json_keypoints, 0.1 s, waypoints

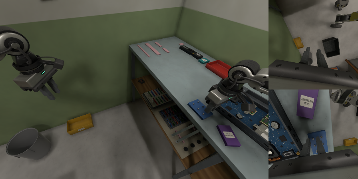R 390 -350 887, 0 0 -100, -37 93 0, 20. L 421 309 978, 1 -1 -100, -99 15 -1, 24. Base. Camera 120 -2 1309, 69 -2 -72, -3 -100 0
{"right": {"points": [390.3, -349.9, 1007.2, 397.8, -368.6, 887.2, 383.1, -331.5, 887.2]}, "left": {"points": [419.4, 309.7, 1097.5, 398.7, 311.9, 977.3, 442.3, 305.3, 977.8]}, "base": [0.0, 0.0, 0.000]}

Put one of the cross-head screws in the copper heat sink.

{"right": {"points": [390.2, -350.0, 998.7, 397.8, -368.7, 878.7, 383.0, -331.6, 878.7]}, "left": {"points": [419.3, 309.5, 1097.5, 398.4, 312.2, 977.3, 441.9, 305.0, 977.6]}, "base": [-0.7, 0.0, 0.000]}
